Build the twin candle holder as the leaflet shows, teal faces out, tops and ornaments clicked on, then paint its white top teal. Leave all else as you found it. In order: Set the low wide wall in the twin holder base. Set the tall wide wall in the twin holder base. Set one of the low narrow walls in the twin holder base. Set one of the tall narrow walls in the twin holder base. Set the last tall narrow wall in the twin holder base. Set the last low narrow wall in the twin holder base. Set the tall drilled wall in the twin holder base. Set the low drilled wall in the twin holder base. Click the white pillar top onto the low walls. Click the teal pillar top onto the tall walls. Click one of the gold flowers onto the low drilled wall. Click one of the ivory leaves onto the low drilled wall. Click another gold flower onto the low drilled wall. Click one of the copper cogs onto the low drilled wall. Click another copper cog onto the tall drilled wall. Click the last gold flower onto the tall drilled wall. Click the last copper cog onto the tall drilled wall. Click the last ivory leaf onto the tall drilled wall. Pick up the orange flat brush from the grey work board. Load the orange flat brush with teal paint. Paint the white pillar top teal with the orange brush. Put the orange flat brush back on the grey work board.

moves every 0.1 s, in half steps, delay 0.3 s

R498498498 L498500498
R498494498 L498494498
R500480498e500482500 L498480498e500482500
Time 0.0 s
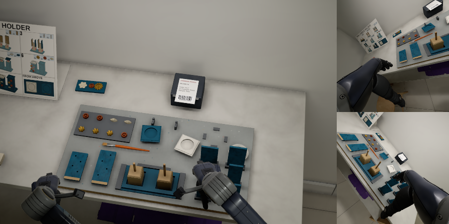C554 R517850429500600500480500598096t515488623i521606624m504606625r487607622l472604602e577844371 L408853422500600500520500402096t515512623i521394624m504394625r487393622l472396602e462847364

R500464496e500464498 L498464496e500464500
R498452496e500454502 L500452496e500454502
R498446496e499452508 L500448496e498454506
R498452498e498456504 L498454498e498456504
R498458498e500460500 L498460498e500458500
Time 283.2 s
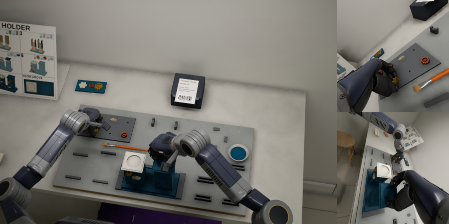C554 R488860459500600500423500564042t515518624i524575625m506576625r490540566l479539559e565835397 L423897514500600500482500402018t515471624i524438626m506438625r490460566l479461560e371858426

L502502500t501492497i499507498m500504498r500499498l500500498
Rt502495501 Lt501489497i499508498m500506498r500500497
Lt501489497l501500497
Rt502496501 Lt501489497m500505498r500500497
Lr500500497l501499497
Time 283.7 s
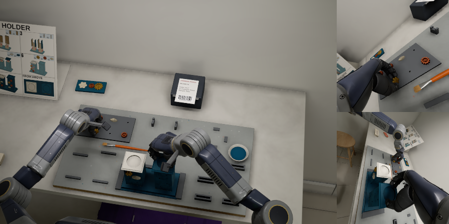C554 R488860460500600501423499564043t515518624i524575625m507575625r490540566l479539559e565835397 L423897515500600500482500402015t515469624i524439626m506439625r490459565l479461559e371858426

hold
Lr500500497l500500498
Rm499500500 Ll500500498
Li499504499l501501500
Ll501501500
hold
Rt502496501
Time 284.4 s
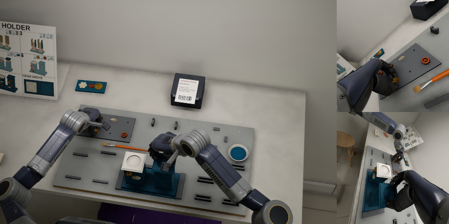C554 R488860460500600501423499564042t515518624i524575625m506576625r490540566l479539559e565835397 L423897515500600500482500402014t515469624i524440626m506439625r490460559l479460553e371858426

hold
Li499503499l501501501
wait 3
Rt503496501m500499501
hold
hold
L502488500e499488504
Rt502495501 L502476500e497482507
L500470500l499500500
L502474498
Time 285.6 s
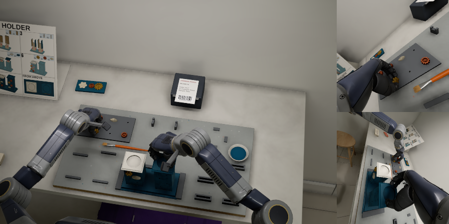C554 R488860460500600500423500564042t515519624i524575625m506576625r490540566l479539559e565835397 L423897515500600500482500402014t515468624i524439626m506439625r490460559l480462554e371858426

L502484498i499503499
hold
hold
Rt502495500
hold
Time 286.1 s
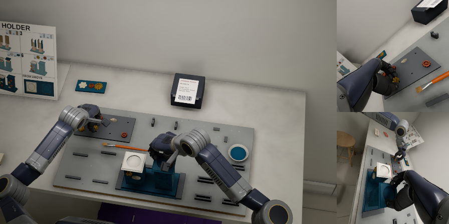C554 R488860460500600500423500564042t515519625i524575625m506575626r490540566l479539559e565835397 L423891515500600500482500402014t515468624i524438626m506439625r490460559l479462554e370854427

hold
L502494489505504505500
L502488479510512510500
L502486467513518516500
Rt502496501m501500500 L503486459516522519500
L504488455518524519500
Rt502497501 L505492450518526521500e467500476
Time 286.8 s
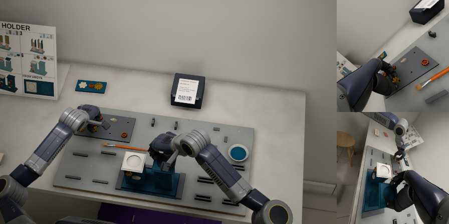C554 R488860460500600501423499564042t515518624i524575625m506575625r490540566l479539559e565835397 L422890513496600504478503403014t515468624i524438626m506439625r490460559l479462554e368855426

L505494450516526521500
L505496450516526521500
Rt501496500m499500500 L507498450518526521500
L507500450518526521500
Rt500496501 L507500450518524521500
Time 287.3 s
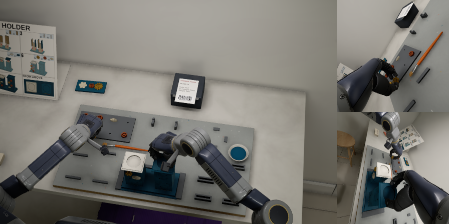C554 R488860460500600500423500564042t516519624i524575625m507576625r490540566l479539559e565835397 L423887501480595523455512412014t515468624i524438626m506439625r490460559l479462554e360856419

L507500450518524521500
Ri500500501 L509500450518526521500e475496474
Rm500499501 L509502450518526521500e477492476
L509502451516524521500
L511502451516524521500
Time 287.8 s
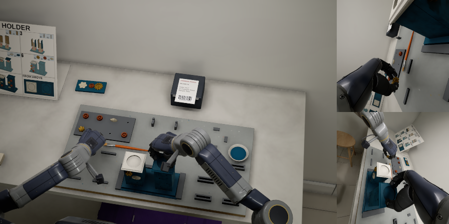C554 R488860459500600500423500564042t515519624i524575625m506576625r490540566l479539559e565835397 L424886488470584545432515428014t515468624i524438626m506439625r490460559l479462554e353858411

L512502453518526521500
L514504453518526521500
L516504452518524521500
L516504452518524521500
Ri500501499 L516504454518524521500
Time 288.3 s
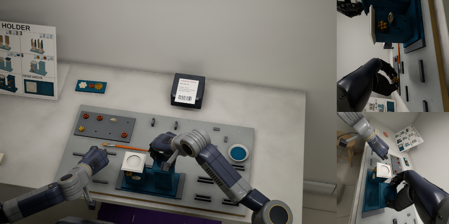C554 R488860460500600500423500564042t515519625i524575626m506576625r490540566l479539559e565835397 L426886476468568566415510449014t515468624i524438626m506439625r490460559l479462554e347857404

L520504456518526521500
Rt501495500 L523504457516526521500
L523504461516524521500
L526504463518524521500
Ri500500501 L530504464518526521500
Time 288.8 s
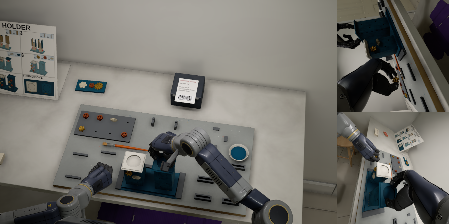C554 R488860460500600500423500564042t515519625i524575625m506575625r490540566l479539559e565835397 L431887464474548584404498472014t515468624i524438626m506439625r490460559l479462554e343857398

Rt501496501 L533504468518526521500
L535504471518526521500
L538504475518524521500e514492532
Rt501496501 L539504479518524521500e519488539
L540504484518526521500
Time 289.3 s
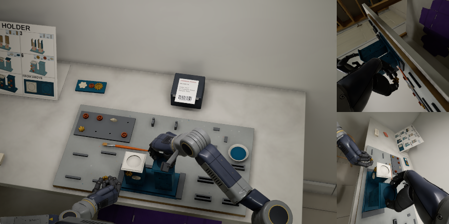C554 R488860460500600501423500564043t515518624i524576626m506575625r490540566l479539559e565835397 L439887454488529595402481493014t515468624i524438626m506439625r490460559l479462554e344856400

Rt500497501 L543504488518526519500
L542504494516524519500
L536502499515520517500
L527500503510516512500
L519500505508510509500
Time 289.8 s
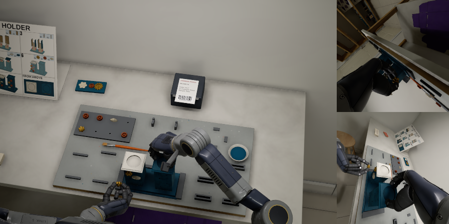C554 R488860460500600500423500564042t515518624i524576626m506575625r490540566l479539559e565835397 L451887449508511599408462512014t515468624i524438626m506439625r490460559l479462554e349853409

L510500510
L506500513
Rt500496500
L500498502500502500500
hold
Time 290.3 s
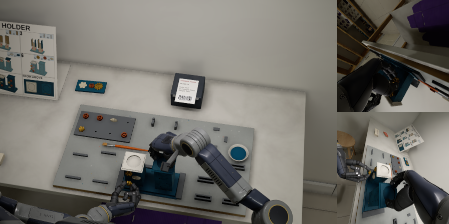C554 R488860460500600500423500564042t515519625i524576626m506575625r490540566l479539559e565835397 L458887451519504598415451518014t515468624i524438626m506439625r490460559l479462554e354850417

hold
L502500500
hold
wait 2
L500502500
Rt500497501 L500504502502500502500
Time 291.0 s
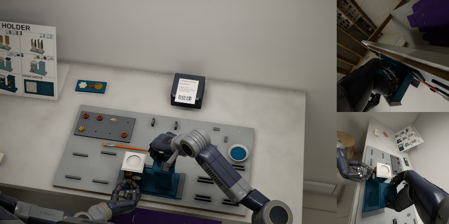C554 R488860460500600501423499564043t515518624i524576626m506575625r490540566l479539559e565835397 L458887452520504598415451519014t515468624i524438626m506439625r490460559l479462554e354849417

L501502506
L503500508
Rm501500500 L503500508
L503500506
hold
hold
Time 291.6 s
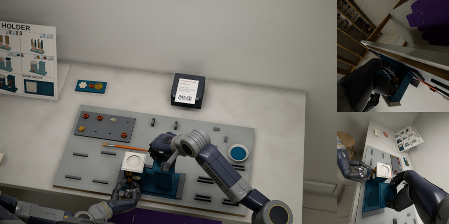C554 R488860460500600500423500564042t515519624i524576626m506575625r490540566l479539559e565835397 L458888453520503598415450518014t515468624i524438626m506439625r490460559l479462554e354849417

hold
Ri499499499 Lt500495499i500502500m500503499
Rm499500500 Lt500499500i500501500m500501500
Ri499498499 Lt500502500i500498500m500498500
Ri500499500 Lt500503500i500497500m500497500
Ri501500500 Lt500504500i500496500m500496500
Ri501501501 Lt500503500i500497500m500497500
Lt500501500i500497500m500497500r500500502l500500502
hold
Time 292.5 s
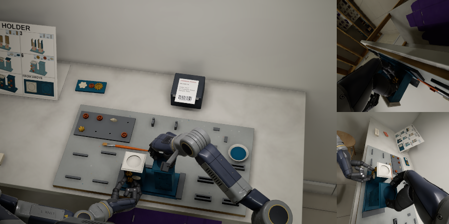C554 R488860459500600500423500564041t515519624i523575625m506576625r490540566l479539559e565835397 L458888454520503598415450518018t515470624i524436626m506437625r490460559l479462554e354849417

Li500500499r500499504l500499504
Rt501496500m500500501 Lr500500504l501499503
L499500496r500500504l501499503
Rt501495500i499501500 L498500490
L499500486t500501500r500500502
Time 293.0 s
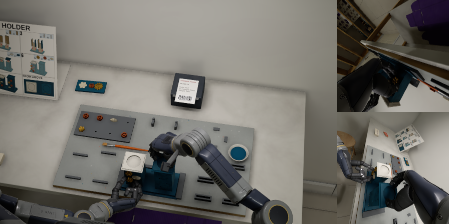C554 R488860459500600500423500564041t515519624i524575625m506576625r490540566l479539559e565835397 L458888454520503598415450518025t515473624i524433626m506433625r490460561l478462557e354849417

L499500486
L498500490
Rt501496501 L499500494
Ri500502500m501501500
Rt501497501
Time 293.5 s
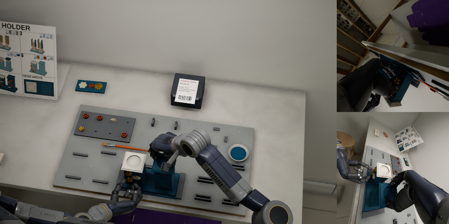C554 R488860459499600501423499564042t515518624i523575625m506575625r490540566l479539559e565835397 L458888451520503598415450519025t515473624i524434625m506433625r490460566l479461560e354849416

hold
Lt500495500i500504500m500505500
Rt500496501m500500501
Lt500495500i500504500m500505500
Ri501501500 Lt500496500i500504500m500505500
Rt500496501i501500500 Lt500496500i500504500m500505500
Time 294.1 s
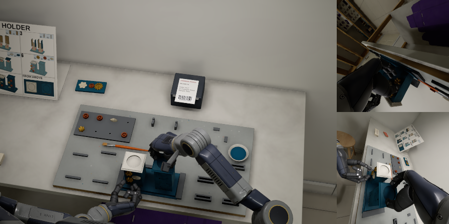C554 R488860459500600500423500564042t515519624i523576625m507576625r490540566l479539559e565835397 L457888451520503598415450518021t515471624i524435625m506435625r491460566l479461560e353850416

Lt500496500i500504500m500505500
Ri500499500 Lt500496500i500504500m500506500
Lt500496500i500504500m500506500
Lt500496500i500505500m500506500
Lt500496500i500505500
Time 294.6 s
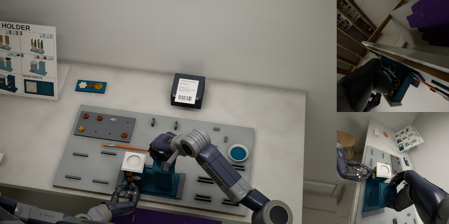C554 R488860460500600500423500564042t515519624i524576625m507575625r490540566l479539559e565835397 L457888451520503598415450519008t515465624i524441625m506443626r491460566l479461560e353850416

L500498502t500495500i500505500
Rm499501501 L501498506t500499500i499501500m500501499
L502498510t500494498i499503499m500503498r500500499l500500499
L502498512t501489496i498505498m499505497r500500497l500500497
Rt500496501 L503498516t500492497i499504499m499506498
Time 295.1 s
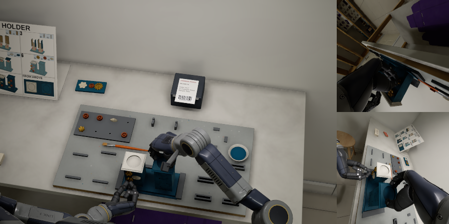C554 R488860460500600500424500564042t515519624i524576625m507575625r490540566l479539559e565835397 L457888451520503598415450519000t515460625i524448626m506449626r491460566l479461560e353849416

L504500520r500500497
Rm501501501 L504500522i500502499m500504499r499499498l500499498
Lr499499498
Rt501494500
Rm501500500
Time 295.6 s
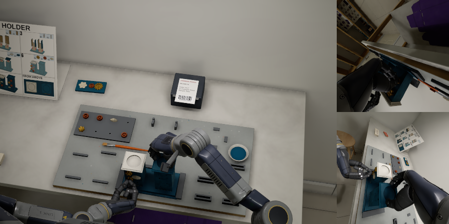C554 R488860459500600501424500564041t514520625i524576625m505576626r490540566l479539559e565835397 L458887452520504598415450519000t515460624i523451625m506452625r491460562l479461557e354848417

hold
L503500516
Rt502494501 L501500508
L501500504
L500500502
Ri499500500 L500500500
Rm500501501 L500500498
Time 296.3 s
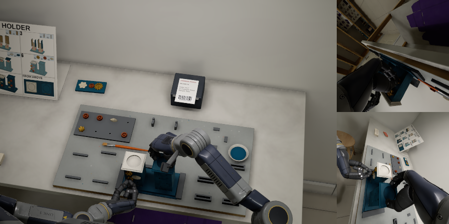C554 R488860459500600501424500565042t515519624i524576625m506575625r490540566l479539559e565835397 L458887452520503598415450519000t515460624i523450624m506452625r490459561l478460555e354849417

L500500498
L499500496m500501499
L501500494t501491497m500502498r500500499l500500499
Rm500502501 L500500490t501490497i499503499r500499498
Ri500500501 L499498482t501489497i499504499m500504498r500499498l500499498
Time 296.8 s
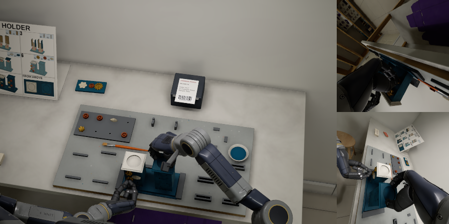C554 R488860460500600500423500564042t515518624i523575625m507575625r490540566l479539559e565835397 L457887452520503598415450519000t515459624i524450625m506452625r490459561l478460555e353849416

L495498472t501489496m499505497r500499498
Rm499502501 L495500474t501488496i498505498r500499498l501499498
Rt501495501i501500500 Lt501488495i498506498r500499498
Lt500495498i499502499m500502499r500499497l500499498
L502500500t500498499i500501499m500501499r500500499l500500499
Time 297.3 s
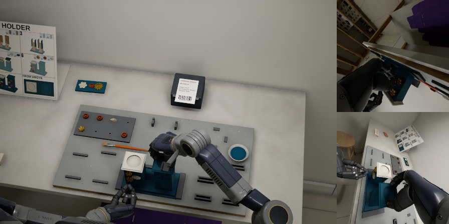C554 R488860460500600500423499564042t515519624i523575626m507575625r490540566l479539559e565835397 L456887447520503598415450519000t516457624i524449625m506451625r490458559l478459553e353850415

Lt500498499m500501500r500501501l500501501
Lr500501503l501501502
Li500501500l501501502
L498500498497496496500t500499499i499500500m500499499
L489500498493490493500t500507500i501492501m501491500r500500502l500500502
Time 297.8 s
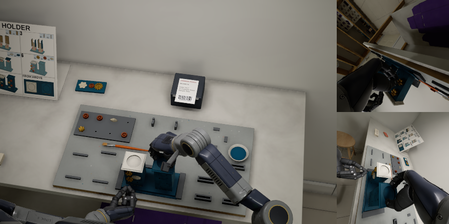C554 R488860460500600500423500564042t515519624i524575626m506575625r490540566l479539559e565835397 L456887446520503598415450519000t515458624i524449625m506450625r490458557l478459552e352851415

L484498499488484488500t500516501i501486501m501482501l500500503
L477496498485480483500t500519501i500482500m500481501r500503504l500501503
L473496497482476479500m500487500r500503504
Rt500494501i500500499m500502500 L471498499482474479500r500502503l500500502e488524470
L472496503482474479500t500502500r500500502l500500502
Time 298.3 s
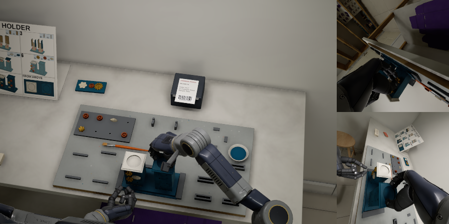C554 R488860460500600500423500564042t515519624i524575626m506575625r490540566l479539559e565835397 L453887446511509599411457514014t515468624i525439626m507438626r490458561l478460556e351853412

L470496503482474479500i500499500r500499501
L471496505482474479500r500499501
Ri500500501 L471496509482474479500r500499501l501500501
L472496513482474479500
Rm501501501 L472496515482476479500
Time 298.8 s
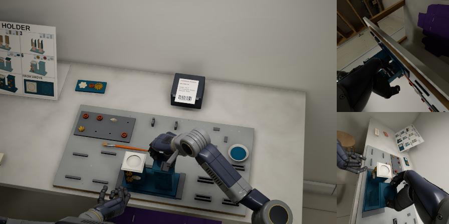C554 R488860459500600500423500564042t515519624i524575625m506576625r490540566l479539559e565835397 L444887447491526596403478497034t515478625i524429625m506429625r490461565l478460559e347860403

L473496519482476479500
L474494523482474479500
L478494526482474479500l500501500
Rt501493501i500501500 L483494532482474479500
L488496537482474481500
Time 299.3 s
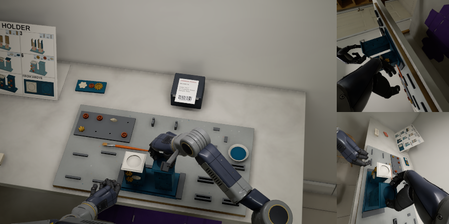C554 R488860460500600500424500564042t515519625i524575626m507576625r490540566l479539559e565835397 L435887451476545586403496475034t515478625i524429625m506429625r490460566l479460559e345864395

L493494540482476481500
Rt500493500m500500501 L495494542482476479500
L500494543482474479500
Ri499501500 L502494544482474479500
L506496544482474479500
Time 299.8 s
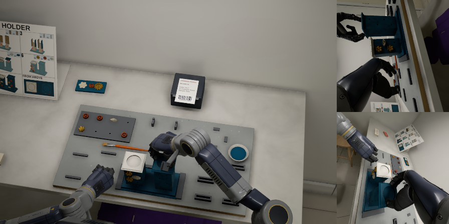C554 R488860460500600500424500564042t515519625i524575626m507576625r490540566l479539559e565835397 L431886460468565569412508452034t515478625i524429625m506429625r490460566l479461559e349869397

L508496545482476479500e534502539
L511496547482476479500e532496541
Ri501500500 L513494548482474479500e536496540
Rm499501501 L517496548484474479500e538496540
Rt500495501 L517496550484474481500
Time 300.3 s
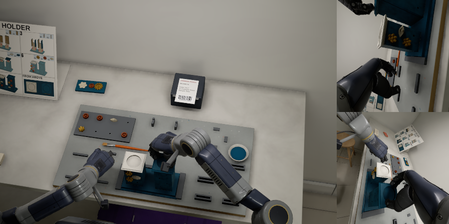C554 R488860460500600501423499564043t515518624i523576625m507575625r490540566l479539559e565835397 L432886472469582548429514431034t515478625i524429625m506429625r490460566l479461559e358872406

L518498552482476481500
L522498553482476479500
L524498554484474479500
Rm500501500 L527500558484474479500
L530502562482476479500
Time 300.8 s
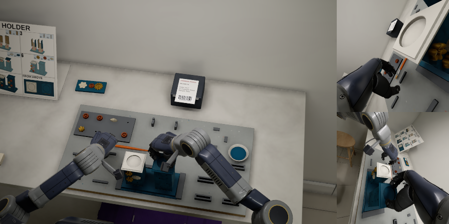C554 R488860460500600501423500564043t515518624i524576625m506575625r490540566l479539559e565835397 L436886485478594525451512414034t515478625i524429625m506429625r490460566l479461559e369870417

L534504565484476481500e549472536
L537510566487478482500e553470535
L533514559489482486500e550478527
Ri500499500 L526516542494488491500
Rm500500501 L517512525499494494500
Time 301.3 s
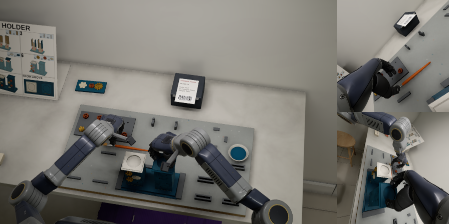C554 R488860460500600500423500564043t515518624i524576625m506576625r490540566l479539559e565835397 L445887501493600505475503403034t515478625i524429625m506429625r490460566l479461559e382865427

L508506511
Ri499499500 L500500502500500500500
hold
Rt501495500
L502500498
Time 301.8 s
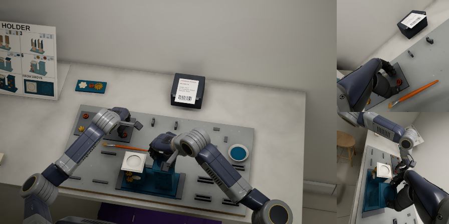C554 R488860460500600500423500564042t515518624i524576626m506576625r490540566l479539559e565835397 L450890510500600500483500402034t515478625i524429625m506429625r490460566l479461559e391862432

hold
L500508500
L500524500
Rt501496501 L500534500
Rm501500500 L500534500
Ri500499499 L500524498
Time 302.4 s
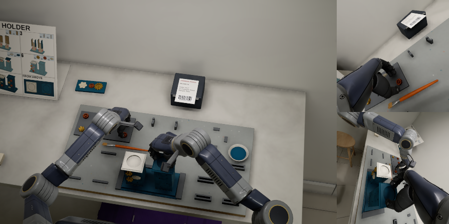C554 R488860460499600501423499564043t515518624i523575626m506576625r490540566l479539559e565835397 L450890510500600500482500402034t515478625i524429625m506429625r490460566l479461559e391862432

Rt501496501
hold
Ri501500501m500499501
Rt500496501i500501501
hold
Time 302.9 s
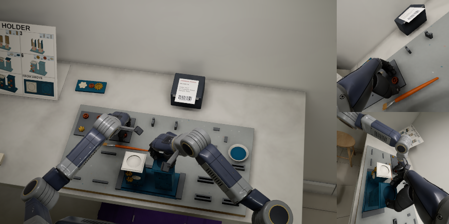C554 R488860460500600500423500564042t515519624i523574625m507576625r490540566l479539559e565835397 L450897510500600500482500402034t515478625i524429625m506429625r490460566l479461559e391865430

Ri500501500m499499501
L500502500t500494500i500505500m500505500
hold
Li500505500m500505500
Rm500499500 Lt500495500i500505500m500505500
Lt500495500i500505500m500505500
Lt500494500i500505500m500505500
Rm500498500 Lt500493499i500505500m500505500
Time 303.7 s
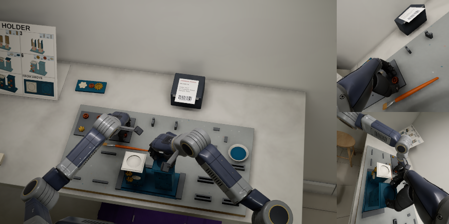C554 R488860459500600501423499564042t515519624i524575625m506576626r490540566l479539559e565835397 L450897510500600500482500402025t515474625i524433625m506433625r490460566l479461559e391865430

Lt500493499i500505500m500501500
Lt500495499i500501500m500501500
Lt500491498i499503499m500503498r500500499l500500499
Lt501487496i499504498m499506497r500500497l500500497
Lt501486496i499506498l501500497
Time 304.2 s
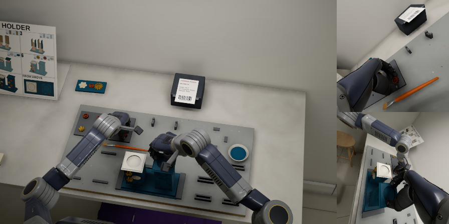C554 R488860459500600500423500564042t515519624i524575625m506576625r490540566l479539559e565835397 L450897510500600500482500402017t515471625i524439626m507439626r490460566l479461559e391865430

Lt501486496i499506498m500506498r500500497l501499497
Lr500500497l501499497
hold
Lr500500497l500500498
Rt500495501m500497500 Lr500500497l500500498
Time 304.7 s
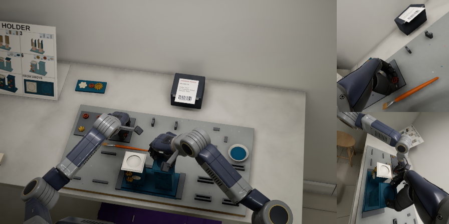C554 R488860459500600500423500564042t515519624i524575625m506576625r490540566l479539559e565835397 L450897510500600500482500402015t515469625i524439625m506439625r490460563l479461556e391865430

Lt500491498l501501500
hold
hold
Rm500499500 Ll501501501
Rt501495500
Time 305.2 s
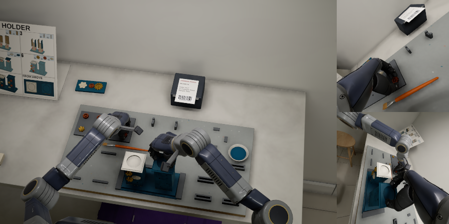C554 R488860459500600500423500564041t515519625i524575625m506575625r490540566l479539559e565835397 L450897510500600500482500402015t515469625i524439625m507439625r491460558l479461553e391865430

Lt500492498
hold
hold
Rm499500500
Rm500501500
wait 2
L500490498
Rt500495501 L500476498
L502470500l499500500
Rm500501501 L502476500
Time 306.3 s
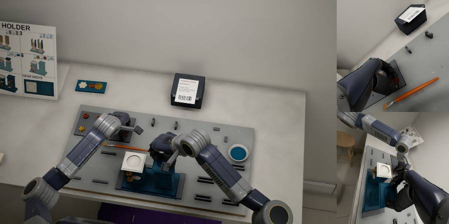C554 R488861459500600500423500564042t515519624i524576625m506575625r490540566l479539559e565835397 L450897510500600500482500402015t515469625i524440625m507440625r491460558l480462554e391865430

L502486500
Ri500499500m500501501
hold
Rm500502501
hold
